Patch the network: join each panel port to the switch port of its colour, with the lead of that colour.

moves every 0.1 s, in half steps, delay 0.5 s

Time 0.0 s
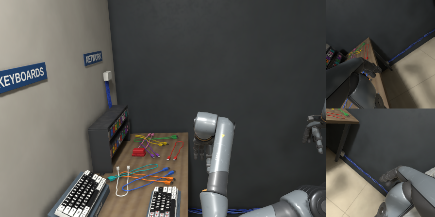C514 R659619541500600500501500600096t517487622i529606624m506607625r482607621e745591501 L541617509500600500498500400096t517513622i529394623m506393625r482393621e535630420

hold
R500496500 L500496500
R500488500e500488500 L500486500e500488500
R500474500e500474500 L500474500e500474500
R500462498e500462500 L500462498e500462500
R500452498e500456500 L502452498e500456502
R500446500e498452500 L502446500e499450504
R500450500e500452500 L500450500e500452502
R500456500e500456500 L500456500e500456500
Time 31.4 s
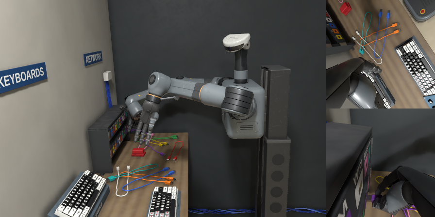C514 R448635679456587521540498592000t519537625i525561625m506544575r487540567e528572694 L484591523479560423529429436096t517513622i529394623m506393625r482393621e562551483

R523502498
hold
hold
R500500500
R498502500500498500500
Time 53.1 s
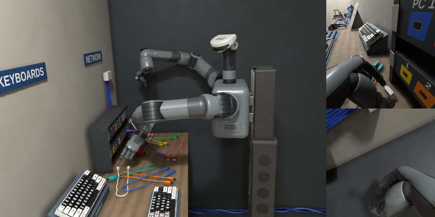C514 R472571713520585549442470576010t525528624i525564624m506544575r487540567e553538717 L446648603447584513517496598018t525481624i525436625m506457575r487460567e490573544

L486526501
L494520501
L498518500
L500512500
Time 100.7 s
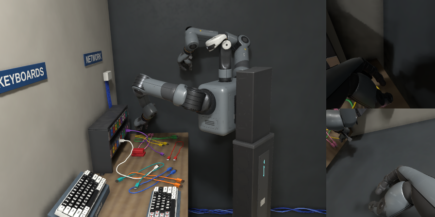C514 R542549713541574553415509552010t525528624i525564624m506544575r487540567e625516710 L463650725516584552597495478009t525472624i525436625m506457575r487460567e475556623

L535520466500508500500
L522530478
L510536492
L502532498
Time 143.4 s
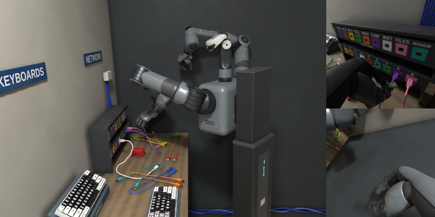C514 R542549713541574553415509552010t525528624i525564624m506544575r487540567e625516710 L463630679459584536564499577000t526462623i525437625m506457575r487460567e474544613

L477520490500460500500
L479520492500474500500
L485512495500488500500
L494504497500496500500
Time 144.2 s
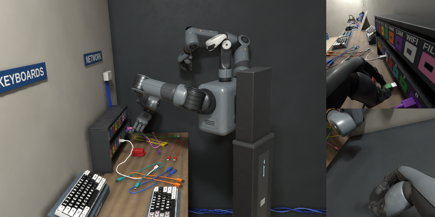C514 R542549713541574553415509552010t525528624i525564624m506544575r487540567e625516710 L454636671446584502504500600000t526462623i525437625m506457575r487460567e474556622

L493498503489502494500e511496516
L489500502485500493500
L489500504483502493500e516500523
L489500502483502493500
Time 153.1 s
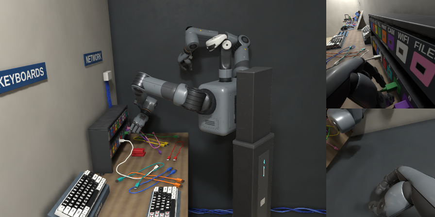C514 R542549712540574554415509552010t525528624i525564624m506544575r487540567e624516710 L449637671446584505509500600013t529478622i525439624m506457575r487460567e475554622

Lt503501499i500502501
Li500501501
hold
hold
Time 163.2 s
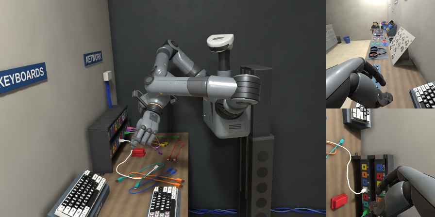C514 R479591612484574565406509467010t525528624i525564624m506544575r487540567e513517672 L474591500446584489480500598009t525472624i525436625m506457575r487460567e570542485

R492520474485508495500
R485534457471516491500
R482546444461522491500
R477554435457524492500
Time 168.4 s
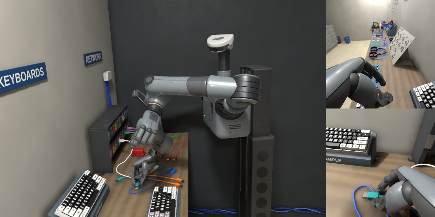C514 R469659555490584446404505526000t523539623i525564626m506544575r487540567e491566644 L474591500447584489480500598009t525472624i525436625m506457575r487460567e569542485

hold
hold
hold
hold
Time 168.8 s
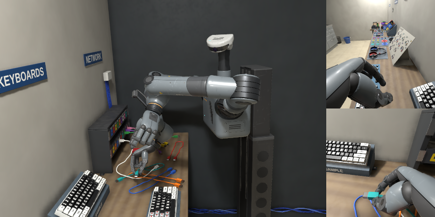C514 R470644557489584446404504527000t522539623i525564626m506544575r487540567e491557649 L474591500447584489480500598009t525472624i525436625m506457575r487460567e569542485

hold
hold
R503488507500502500500
R506476513
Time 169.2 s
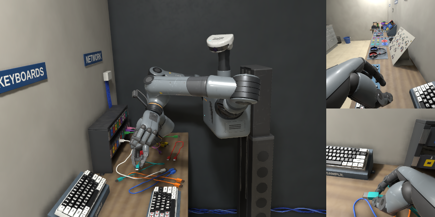C514 R471639559489584447404505527000t522539623i525564626m506544575r487540567e492551652 L474591500447584489480500598009t525472624i525436625m506457575r487460567e569542485

R509462520
R512452524500502500500
R515438531500504502500
R518428536502504502500
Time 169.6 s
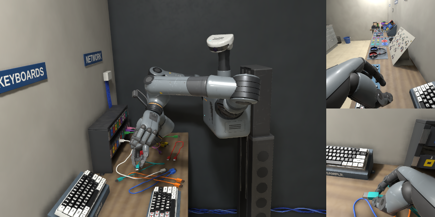C514 R471639559489584447404505527000t522539623i525564626m506544575r487540567e492552652 L474591500447584489480500598009t525472624i525436625m506457575r487460567e569542485

R519420540502504502500
R517414542
R513410541500504500500
R509410538500504502500
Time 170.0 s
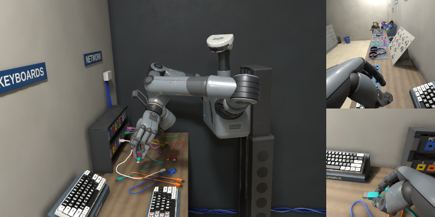C514 R473632563488584447404504528000t522539623i525564626m506544575r487540567e493546656 L474591500447584489480500598009t525472624i525436625m506457575r487460567e569542485

R507410538502504502500
R505410538e543462554
R505410538502502500500
R503408537500504502500
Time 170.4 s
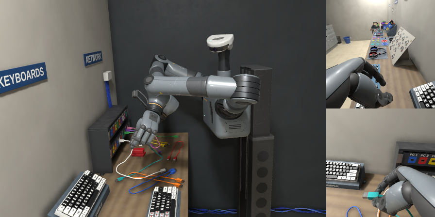C514 R477615571485584447405503531000t522539623i525564626m506544575r487540567e498536667 L474591500447584489480500598009t525472624i525436625m506457575r487460567e569542485

R503410537500504502500
R502412537
R502408535500502500500
R500408535500504500500
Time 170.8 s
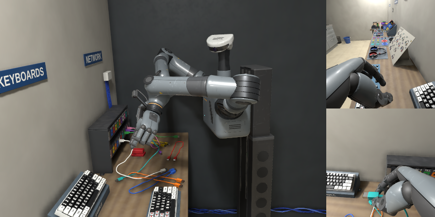C514 R478593581482584448406501534000t522539623i525564626m506544575r487540567e506528680 L474591500447584489480500598009t525472624i525436625m506457575r487460567e569542485

R500410536
R500408536502502500500e535492529
R500408536500504500500e535490522
R500408536500504500500e529492517
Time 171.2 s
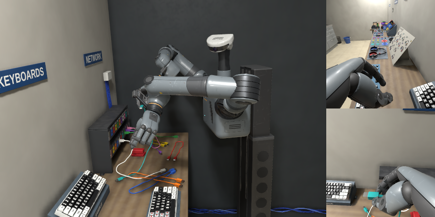C514 R479574589480584449407500536000t522539623i525564626m506544575r487540567e515524691 L474591500447584489480500598009t525472624i525436625m506457575r487460567e569542485

R500410535500504500500
R500410535
R500414535500502500500
R500418535500502500500
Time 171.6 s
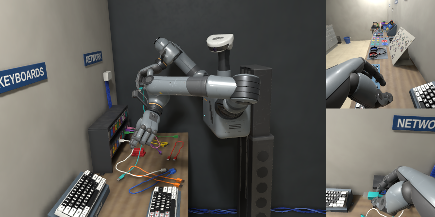C514 R479554596479584450407500538000t522540623i525565626m506544575r487540567e522523699 L474591500447584489480500598009t525472624i525436625m506457575r487460567e569542485

R501428529500504500500
R500440522
R499458516
R500470512
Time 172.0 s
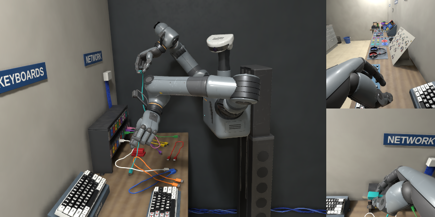C514 R479535604478584450408500540000t522540623i525565626m506544575r487540567e528522702 L474591500447584489480500598009t525472624i525436625m506457575r487460567e569542485

R499484506
hold
R500500500
Re508496501
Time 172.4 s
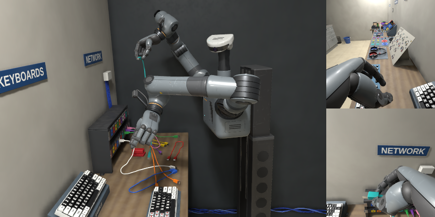C514 R479520610478584450409500542000t522540623i525565626m506544575r487540567e530520702 L474591500447584489480500598009t525472624i525436625m506457575r487460567e569542485

hold
hold
hold
hold
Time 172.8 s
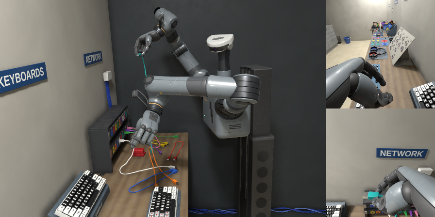C514 R479517611478584450409500542000t522540623i525565626m506544575r487540567e530520701 L474591500447584489480500598009t525472624i525436625m506457575r487460567e569542485

hold
hold
hold
hold
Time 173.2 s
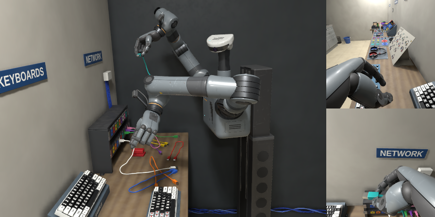C514 R479517611477584450409500542000t522540623i525565626m506544575r487540567e531519702 L474591500447584489480500598009t525472624i525436625m506457575r487460567e569542485

hold
hold
hold
hold
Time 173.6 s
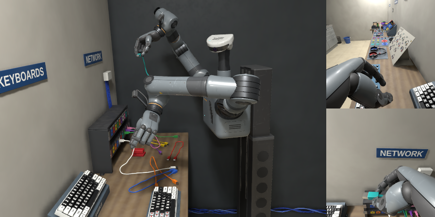C514 R479518611477584450409500542000t522540623i525565626m506544575r487540567e531519702 L474591500447584489480500598009t525472624i525436625m506457575r487460567e569542485

hold
hold
hold
hold
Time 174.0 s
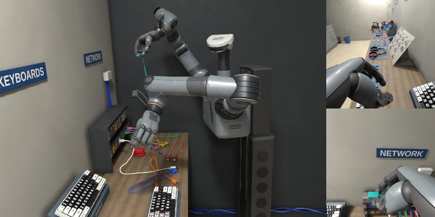C514 R479518611477584450409500542000t522540623i525565626m506544575r487540567e531519702 L474591500447584489480500598009t525472624i525436625m506457575r487460567e569542485

hold
hold
hold
hold
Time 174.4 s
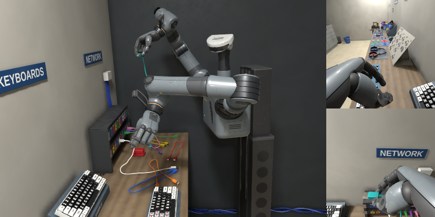C514 R479518611477584450409500542000t522540623i525565626m506544575r487540567e531519702 L474591500447584489480500598009t525472624i525436625m506457575r487460567e569542485

hold
hold
hold
hold
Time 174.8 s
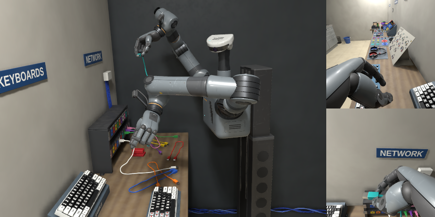C514 R479518611477584450409500542000t522540623i525565626m506544575r487540567e531519702 L474591500447584489480500598009t525472624i525436625m506457575r487460567e569542485

hold
hold
hold
hold
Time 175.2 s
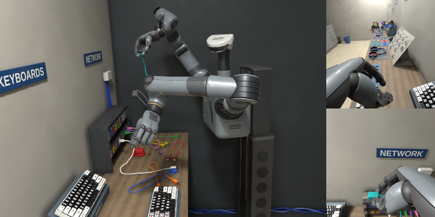C514 R479518611477584450409500542000t522540623i525565626m506544575r487540567e531519702 L474591500447584489480500598009t525472624i525436625m506457575r487460567e569542485

hold
hold
hold
hold
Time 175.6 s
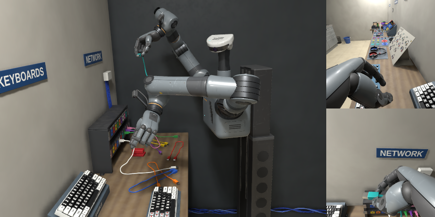C514 R479518611477584450409500542000t522540623i525565626m506544575r487540567e531519702 L474591500447584489480500598009t525472624i525436625m506457575r487460567e569542485

hold
hold
hold
hold
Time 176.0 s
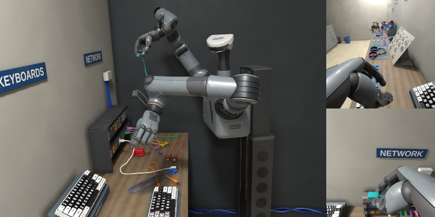C514 R479518611477584450409500542000t522540623i525565626m506544575r487540567e531519702 L474591500447584489480500598009t525472624i525436625m506457575r487460567e569542485

hold
hold
hold
hold
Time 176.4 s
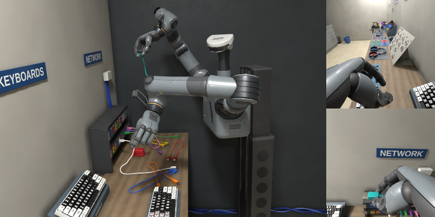C514 R479518611477584450409500542000t522540623i525565626m506544575r487540567e531519702 L474591500447584489480500598009t525472624i525436625m506457575r487460567e569542485

hold
hold
hold
hold
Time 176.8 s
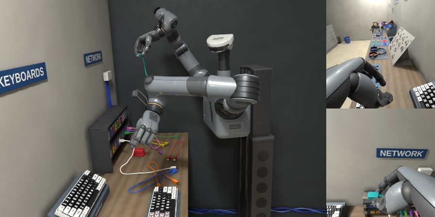C514 R479518611477584450409500542000t522540623i525565626m506544575r487540567e531519702 L474591500447584489480500598009t525472624i525436625m506457575r487460567e569542485

hold
hold
hold
hold
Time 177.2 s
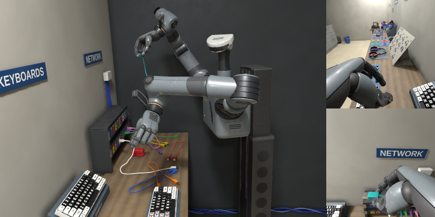C514 R479518611477584450409500542000t522540623i525565626m506544575r487540567e531519702 L474591500447584489480500598009t525472624i525436625m506457575r487460567e569542485

hold
hold
hold
hold
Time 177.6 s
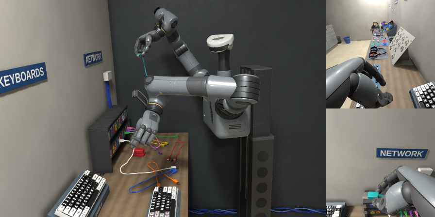C514 R479518611477584450409500542000t522540623i525565626m506544575r487540567e531519702 L474591500447584489480500598009t525472624i525436625m506457575r487460567e569542485

R505500493500494500500
R509500485500486500500
R514502476500476502500
R520504467500466502500
R524506458500458500500
R527506450500450500500
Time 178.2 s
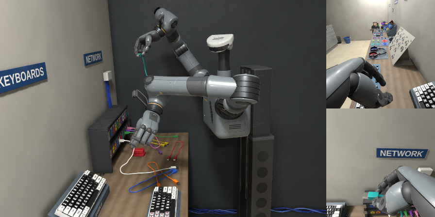C514 R479518611477584450409500542000t522540623i525565626m506544575r487540567e531519702 L474591500447584489480500598009t525472624i525436625m506457575r487460567e569542485

R531508443500446500500
R531516441500444500500
R532538447500448500500
R527564460500460500500e484524511
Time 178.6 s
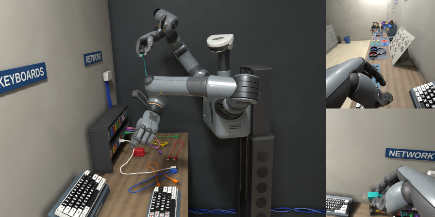C514 R482518606486584447403500526000t522540623i525565626m506544575r487540567e530521702 L474591500447584489480500598009t525472624i525436625m506457575r487460567e569542485

R516588491498488500500
R502598525498518500500
R493602548500538500500
R488598557500548500500
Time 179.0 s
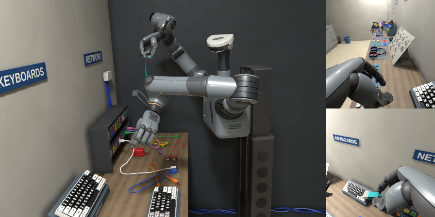C514 R489520594507584446401500487000t522540623i525565626m506544575r487540567e524524701 L474591500447584489480500598009t525472624i525436625m506457575r487460567e569542485

R483596558500552498500
R482594556500554498500
R482592556502554498500e518502511
R483590558502554500500
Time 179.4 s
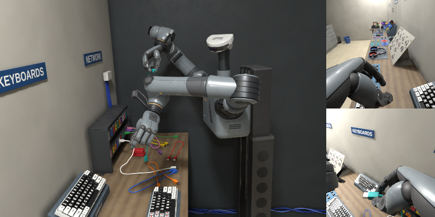C514 R493538591513584447403500477000t522540623i525565626m506544575r487540567e524529706 L474591500447584489480500598009t525472624i525436625m506457575r487460567e569542485

R485592560502556500500
R483592560502558498500
R483592560500558498500
R483592558498558502500
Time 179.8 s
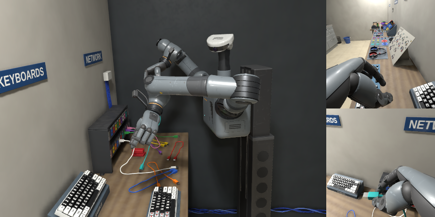C514 R489559603492583445401500514000t522540623i525565626m506544575r487540567e531533714 L474591501447584489480500598009t525472624i525436625m506457575r487460567e569542485

R483592558497558504500e451500467
R485592560495560505500e446504462
R485592560494560509500
R483592560496558509500
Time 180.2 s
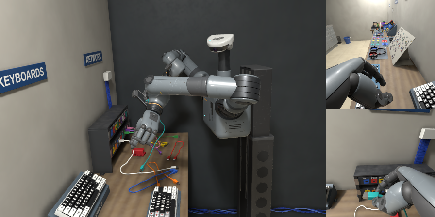C514 R485576615474583451412500548000t522540623i525565626m506544575r487540567e531533714 L474591501447584489480500598009t525472624i525436625m506457575r487460567e569542485

R481592562496558509500
R479590561496556509500e444542463
R475590561498552512500e451534459
R469586559500548512500e457536466
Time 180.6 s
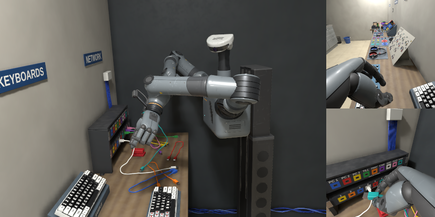C514 R481595628454581464440501580000t522540623i525565626m506544575r487540567e521535708 L474591500447584489480500598009t525472624i525436625m506457575r487460567e569542485

R456574555500536510500e472538485
R444560549498522510500
R438542529499518508500
R440526507499520504500
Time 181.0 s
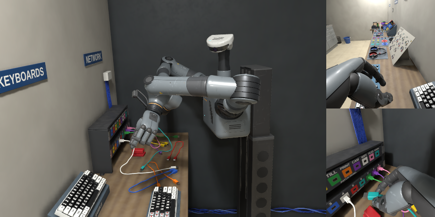C514 R476617643436575486482503598000t522540623i525565626m506544575r487540567e509542701 L474591500447584489480500598009t525472624i525436625m506457575r487460567e569542485

R448514493500518502500
R461508489500516500500
R481502494
hold
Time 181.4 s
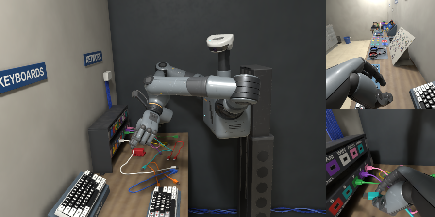C514 R466633655428569504509503600000t522540623i525565626m506544575r487540567e503550696 L474591500447584489480500598009t525472624i525436625m506457575r487460567e569542485

hold
hold
hold
hold
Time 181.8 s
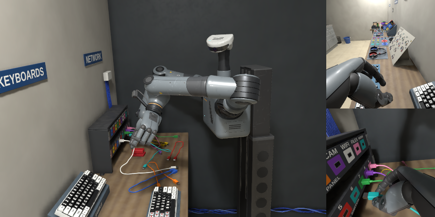C514 R455637656428568514522504597000t522540623i525565626m506544575r487540567e498555691 L474591500447584489480500598009t525472624i525436625m506457575r487460567e569542485

R492498501501504494500
R484496501502508490500
R479496502501510486500
R479496502501510486500
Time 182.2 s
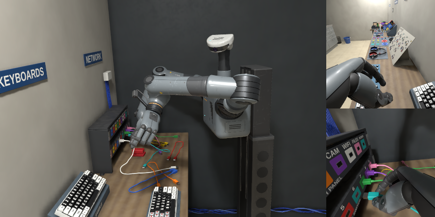C514 R454637656428568514523504597000t522540623i525565626m506544575r487540567e498555691 L474591501447584489480500598009t525472624i525436625m506457575r487460567e569542485

R484498501
R490500500500502498500
R492498501
R491498503
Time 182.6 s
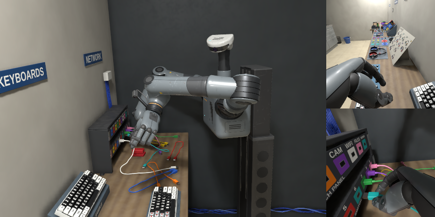C514 R453637656430570516525503597000t522540623i525565626m506544575r487540567e498555690 L474591500447584489480500598009t525472624i525436625m506457575r487460567e569542485

R491500503
R489500502
hold
hold
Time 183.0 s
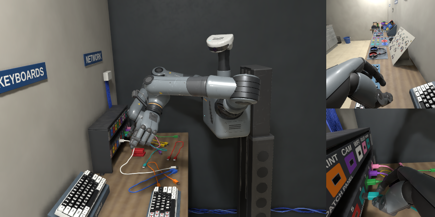C514 R449636656437575520531500595000t522540623i525565626m506544575r487540567e497556689 L474591500447584489480500598009t525472624i525436625m506457575r487460567e569542485

hold
R506500499
R519500497
R518502499
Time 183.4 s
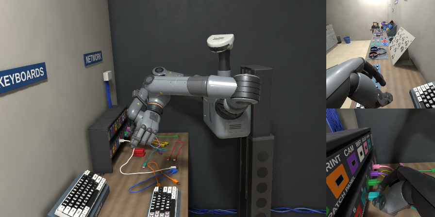C514 R448636656437575520531500595000t521540623i525565626m506544575r487540567e497556689 L474591500446584489480500598009t525472624i525436625m506457575r487460567e569542485

hold
hold
hold
R498498502499500494500
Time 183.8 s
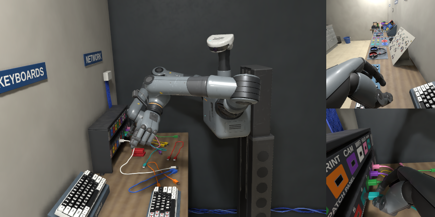C514 R449636656437575520531500595000t522540623i525565626m506544575r487540567e497556689 L474591500447584489480500598009t525472624i525436625m506457575r487460567e569542485

R495498503496500489500
R493498503494500489500
R493498505496500489500
R493498503497500491500
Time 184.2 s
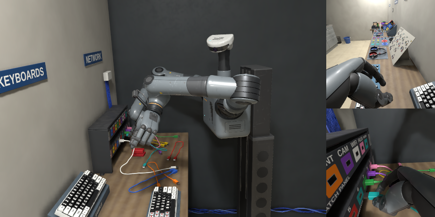C514 R451636656437575520531500595000t522540623i525565626m506544575r487540567e497556690 L474591500447584489480500598009t525472624i525436625m506457575r487460567e569542485

R492500501
R492500501
R491500503
R491500503
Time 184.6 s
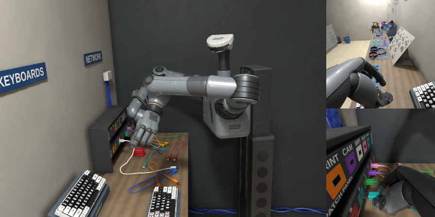C514 R450636656442579518531501595000t522540623i525565626m506544575r487540567e498555691 L474591500447584489480500598009t525472624i525436625m506457575r487460567e569542485

R492500501
R494500501
hold
hold
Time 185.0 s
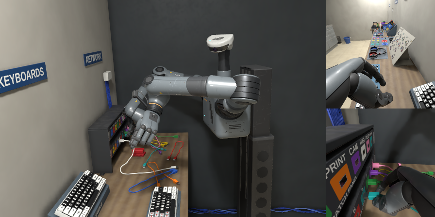C514 R448636657445581518531500595000t522540623i525565626m506544575r487540567e498555691 L474591500447584489480500598009t525472624i525436625m506457575r487460567e569542485

R492500501
R487502502
hold
R492500501
hold
